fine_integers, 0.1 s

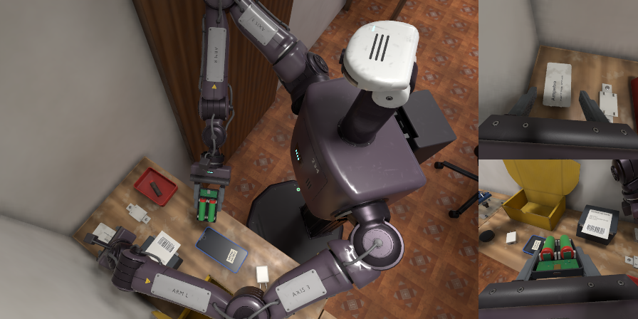R 404 -1 156, 30 76 -58, 93 -36 1, 58. L 725 13 58, 45 -43 -78, -69 -73 0, 74. Base. Camera 370 245 1024, -9 -39 -92, -97 23 0
40382,-146,15634,-19873,-13700,-10264,5761,72463,1330,5754,25604,-10127,8904,7420,0,0,0

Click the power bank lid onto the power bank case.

40391,-159,15659,-19873,-13699,-10268,4764,72893,909,5052,25599,-10134,8908,7420,-13,-1,0
